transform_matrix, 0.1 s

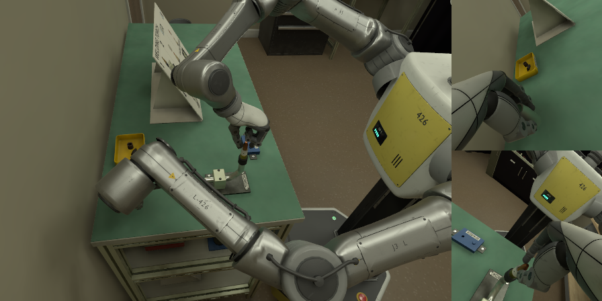R 520 -1 177, 0 0 -100, -100 -10 0, 7, tips 16 35 134, 17 67 135, 7 48 69, -11 46 61. L 799 104 77, 0 0 -100, -42 91 0, 17, tips 16 -32 134, 26 -65 136, 7 -66 135, -11 -47 60. Base. Camera 638 488 688, -9 -67 -74, -100 5 8
right matrix: 0.098 -0.995 0.000 0.520 -0.995 -0.098 0.002 -0.001 -0.002 0.000 -1.000 0.177; gripper: 0.007; thumb: 0.016 0.035 0.134; index: 0.017 0.067 0.135; middle: 0.007 0.048 0.069; ring: -0.011 0.046 0.061
left matrix: -0.908 -0.418 0.000 0.799 -0.418 0.908 -0.001 0.104 0.001 -0.001 -1.000 0.077; gripper: 0.017; thumb: 0.016 -0.032 0.134; index: 0.026 -0.065 0.136; middle: 0.007 -0.066 0.135; ring: -0.011 -0.047 0.060
base: 0.000 0.000 0.000

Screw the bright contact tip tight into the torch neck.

right matrix: 0.401 -0.916 -0.002 0.521 -0.916 -0.401 0.002 -0.001 -0.002 0.001 -1.000 0.176; thumb: 0.016 0.034 0.135; index: 0.016 0.067 0.135; middle: 0.007 0.045 0.074; ring: -0.011 0.045 0.067
left matrix: -0.908 -0.418 0.000 0.799 -0.418 0.908 -0.001 0.104 0.000 -0.001 -1.000 0.077; gripper: 0.002; thumb: 0.017 -0.049 0.129; index: 0.024 -0.054 0.132; middle: 0.007 -0.060 0.133; ring: -0.011 -0.046 0.060
